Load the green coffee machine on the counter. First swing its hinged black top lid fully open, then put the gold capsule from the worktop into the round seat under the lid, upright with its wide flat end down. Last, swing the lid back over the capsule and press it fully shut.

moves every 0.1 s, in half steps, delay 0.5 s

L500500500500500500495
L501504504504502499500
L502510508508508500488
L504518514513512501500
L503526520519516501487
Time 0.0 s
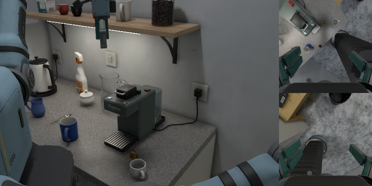C524 R558619328500600500517500401120e501581319 L467549465500600500517500401120e409500451

L504532524525520500500
L505534528527522499486
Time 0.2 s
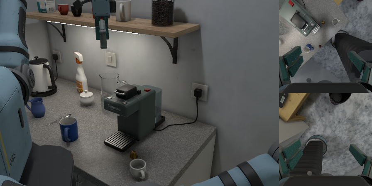C524 R558619328500600500517500401120e501581319 L468549465500600500517500401115e409500451

L506534529527522499500
L505534528527522499486
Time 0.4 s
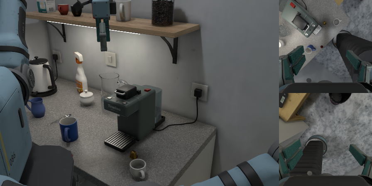C524 R558619329500600500517500401120e501581319 L468551466500600504513504401105e409500451

L505536528529522500500
L505536528529522500487
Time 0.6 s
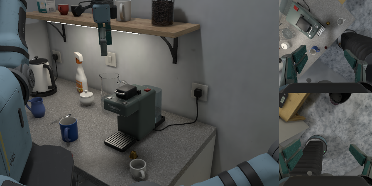C524 R558619329500600500517500401120e501581319 L468554468500599512506512401095e409500452

L507534527527522499500
L505536528527522499487
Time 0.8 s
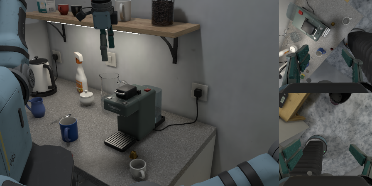C524 R558619329500600500517500401120e501581319 L469558472502598522498522402084e408501452

L503538528527522499500
L505536528527524501487
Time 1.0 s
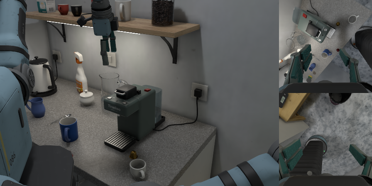C524 R558619329500600500517500401120e501581319 L470563475504595532490532406074e408502454

L505536528527522501500
L505536528527520499492
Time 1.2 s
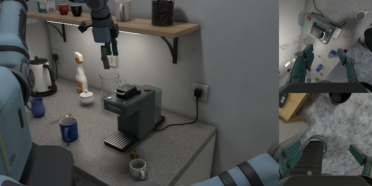C524 R558619329500600500517500401120e501581319 L470567478507591541482541411064e408503456

L504530524523518500500
L503524520519516501500
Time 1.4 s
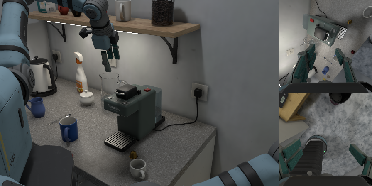C524 R558619328500600500517500401120e501581319 L471571481511586549475550417053e407506459

L501516512513510501500
L499506504
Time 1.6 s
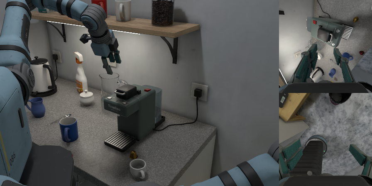C524 R558619329500600500517500401120e501581319 L472576485516580558466560428043e407514467

hold
hold
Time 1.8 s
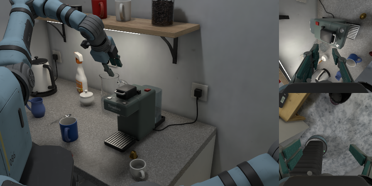C524 R558619329500600500517500401120e501581319 L473579487520576562462565434037e406518470

hold
hold
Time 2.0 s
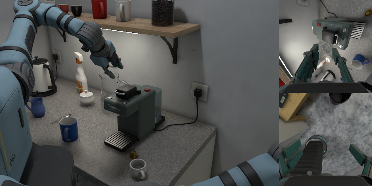C524 R558619329500600500517500401120e501581319 L473581489524572565458568440037e406525475

R500504500 L500506500
R500518500e500518500 L500518500e501520502
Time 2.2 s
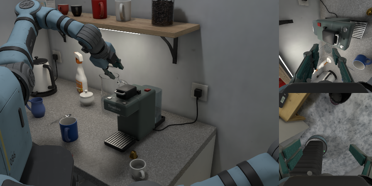C524 R558619329500600500517500401120e501581319 L473582490524571566458569441037e406528476

R498534501e500536500 L498534501e499538502
R498548501e500548500 L500548500e501550502
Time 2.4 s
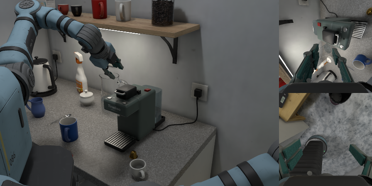C524 R558619328500600500517500401120e501581319 L473582489524571566458569441037e406528476

R500548500e500546500 L500546500e501548502
R500542500e500542500 L500542500e500542500
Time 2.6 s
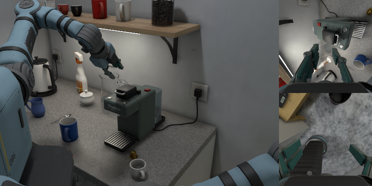C524 R558620328500600500517500401120e501581319 L473582489524571566458569441037e406528476

R500536500e500538500 L500536500e499538498
R499532498e502536499 L500532500e499534496
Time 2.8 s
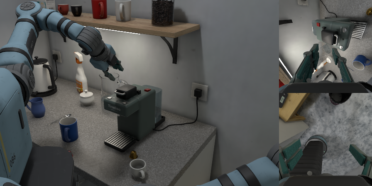C524 R557624329500600500517500401120e501585319 L473586489524571566458569441037e406533477

R499518498e502524499 L500518500e496518493
hold
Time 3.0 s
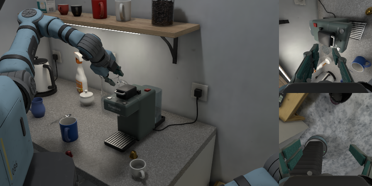C524 R557628329500600500517500401120e501587319 L473591490524571566458569441037e406535477

hold
hold
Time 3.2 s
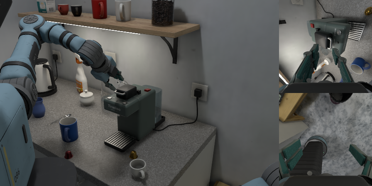C524 R558633329500600500517500401120e501592319 L473595490524571566458569441037e406540477

hold
L501504502
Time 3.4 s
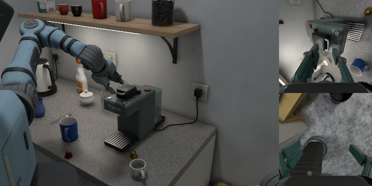C524 R558636329500600500517500401120e501596319 L473599490524571566458569441037e406544477

L503514512
L509526525501498498500
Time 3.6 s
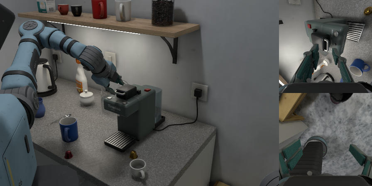C524 R558636328500600500517500401120e501598319 L473598490524571566458569441037e406545476

L513532532
L511532532
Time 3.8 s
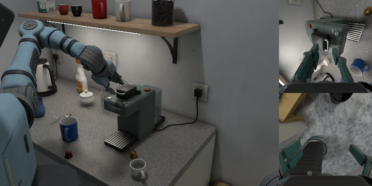C524 R558636328500600500517500401120e501598319 L473598490524571566458569441037e406545476

L507524525
L507508517501500502500
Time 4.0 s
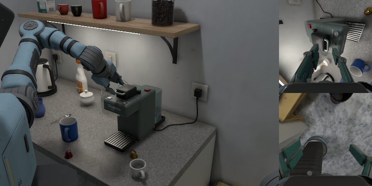C524 R558636328500600500517500401120e501598319 L473599490524571566458569441037e406545476

L508480514497500503500
L510456514493500504500
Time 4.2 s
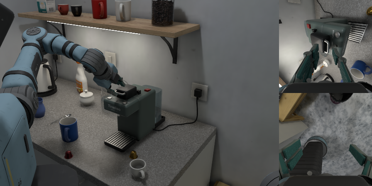C524 R558636328500600500517500401120e501598319 L475603494524571567459570441037e407554480

L514444521491500506500
L520444530489500507500
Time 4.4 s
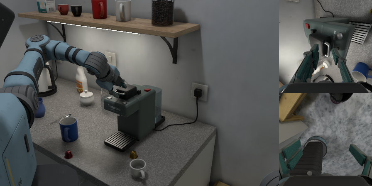C524 R558636329500600500517500401120e501598319 L476606497524571566459569441037e407558482

L526448536489502507500
L530454542489502507500
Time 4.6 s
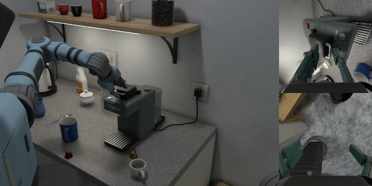C524 R558636329500600500517500401120e501598319 L476606499523571566458569440037e407560482

L533462547491500505500
L536468550491500505500
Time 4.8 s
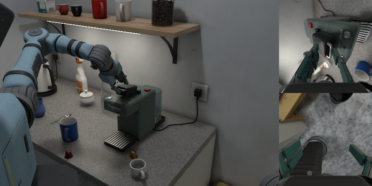C524 R557636328500600500517500401120e501598319 L477600500521574564457565438037e407552480

L537478552491502506500
L539486554491502506500
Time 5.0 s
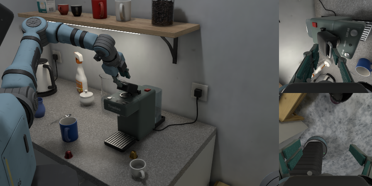C524 R557636328500600500517500401120e501598319 L480593505518579559454560434037e411538473

L539496554493500504500
L537502552493500504500
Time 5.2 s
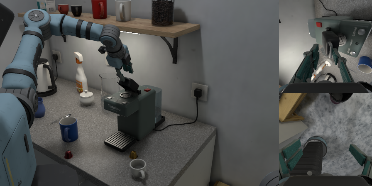C524 R557636328500600500517500401120e501598319 L483590509516581557453556432037e413535471

L529506540497502503500
L522508527501502502500
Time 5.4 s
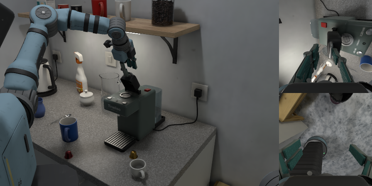C524 R558636328500600500517500401120e501598319 L487587514513584553452552430037e420532468

L510504514
L503500505502500499500
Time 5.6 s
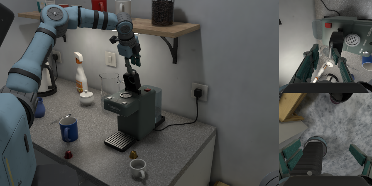C524 R557636328500600500517500401120e501598319 L491586520511587549450547427037e429531466

hold
hold
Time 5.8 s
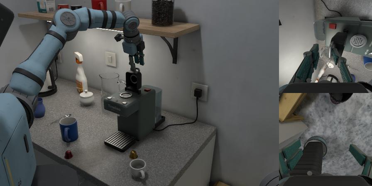C524 R558636328500600500517500401120e501598319 L495587526509589545448543426037e441536465

L495490489
L487478476
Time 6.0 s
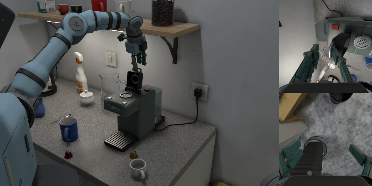C524 R558636329500600500517500401120e501598319 L496588527508589545448542426037e443537465

L486476473498496499500
L488482470493490496500
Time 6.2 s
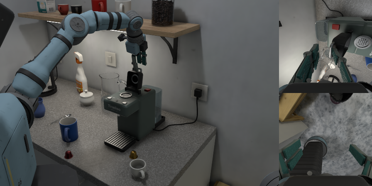C524 R557636328500600500517500401120e501598319 L496588527508589545448543426037e444538464

L485492452490486494500
L482504432488482495503
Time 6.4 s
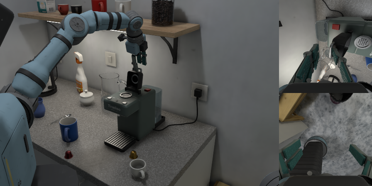C524 R557636328500600500517500401120e501598319 L496587527509589545448543426037e444538464

L478516417486482493500
L475524407486482493504
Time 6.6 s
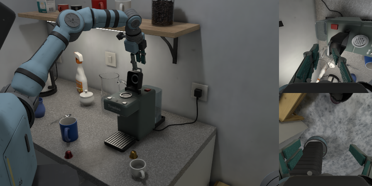C524 R558636329500600500517500401120e501598319 L495585524509588546449543426037e440535464

L474534405486482495500
L474542405484482496500
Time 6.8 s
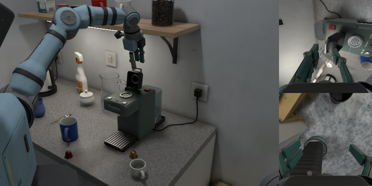C524 R557636328500600500517500401120e501598319 L494583520509589544453542423037e439533463

L478548413484482496500
L482556418484482496504
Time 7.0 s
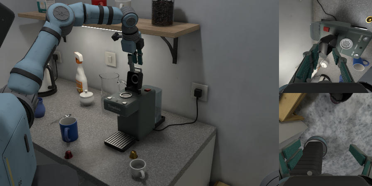C524 R558636328500600500517500401120e501598319 L492584512508591541460541418040e434530462

L484566424484484494500
L486572431486484493500
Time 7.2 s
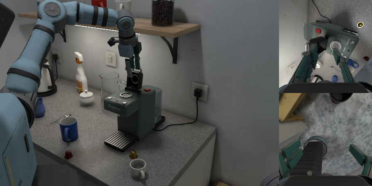C524 R558636329500600500517500401120e501597319 L489587502508592538466539414042e429527462

L490582439486482493500
L494586448484482496500
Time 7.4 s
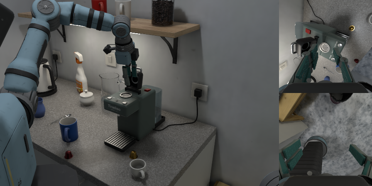C524 R557636328500600500517500401120e501597319 L487592492508593535473536411042e425526461

L499594459484484494500
L503596472486484493500
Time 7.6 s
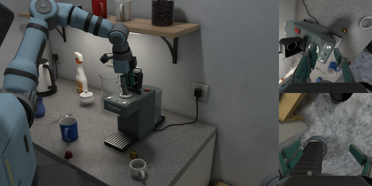C524 R557636328500600500517500401120e501598319 L485598483508594532480533408046e424525461

L506600484488484493500
L509600495488484493500
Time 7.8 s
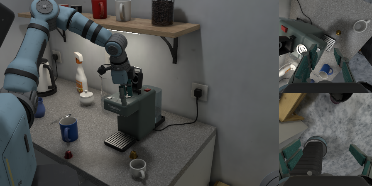C524 R558636328500600500517500401120e501598319 L484607476509595529487530406046e424525461

L512596505490486492500
L513588511492488494500
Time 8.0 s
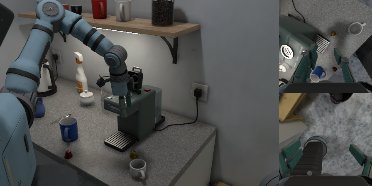C524 R557636328500600500517500401120e501598319 L483616471508596525494525404046e428527462

L511570511493490496500
L509550512495494495500
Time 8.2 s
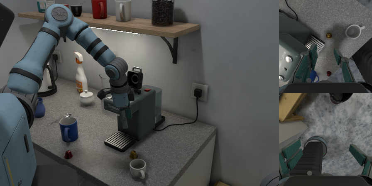C524 R558636328500600500517500401120e501598319 L484630468509597521502520402046e436533465

L504524507
L499506502499498498500
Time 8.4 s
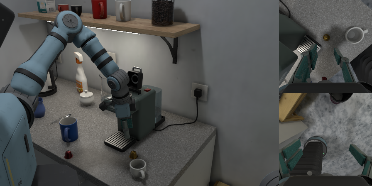C524 R558636328500600500517500401120e501598319 L485638469510598518506517402046e438536466

L498500501
hold
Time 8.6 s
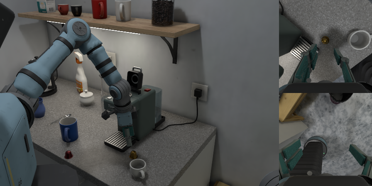C524 R558636329500600500517500401120e501598319 L487648470510598515511514402046e444542467

L502504501
L508520506
